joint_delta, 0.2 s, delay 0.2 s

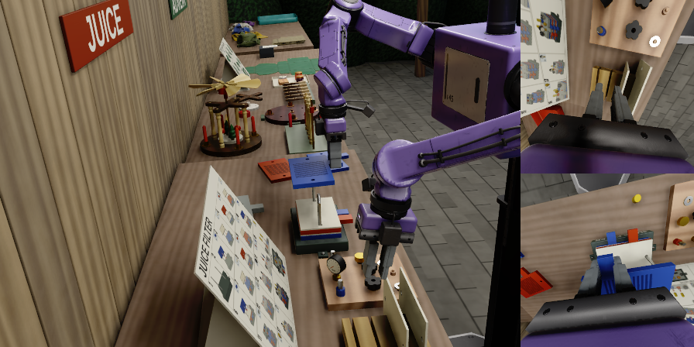R joints 119 28 59 111 -48 -79 103, 431 -70 1033, 0 -1 -100, 13 99 -1, 25. L joints 140 68 24 114 75 68 -81, 478 358 991, 18 -3 -98, -97 14 -18, 19. Torso joints 832. Base. Camera 761 1123 1548, -10 -91 -40, -99 15 -8

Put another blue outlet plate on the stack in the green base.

R484474500503476526523475 L500495460418549582356500 B500500500
